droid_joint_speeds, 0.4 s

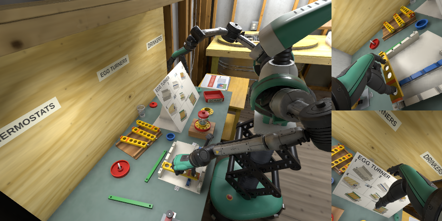R joints 121 22 -92 91 -100 84 -110, 525 8 348, 0 0 -100, 100 0 0, 96, tips 15 -12 123, 21 106 124, 4 106 125, -13 107 122, -28 104 102. L joints 32 122 -65 126 69 -12 35, 340 457 75, 1 -1 -100, -100 -1 -1, 52, tips 15 -1 124, 15 -93 126, 6 -44 65, -10 -42 58, -22 -41 52. Torso joints 283. Base. Camera 192 877 754, 36 -72 -60, -91 -40 -7

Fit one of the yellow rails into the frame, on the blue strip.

[0.00, 0.00, 0.00, 0.00, 0.00, 0.00, 0.00, 0.00, 0.000, 0.000, 0.000, 0.000, 0.000, 0.000, 0.000, 0.000, 0.000, 0.000, 0.000, 0.000, 0.000, 0.000, 0.000, 0.01, -0.02, -0.02, -0.01, -0.03, -0.01, 0.02, 0.62, 0.000, 0.000, 0.000, 0.000, 0.000, 0.000, 0.000, 0.000, 0.000, 0.000, 0.000, 0.000, 0.000, 0.000, 0.000, 0.000, 0.000, 0.000, 0.000]
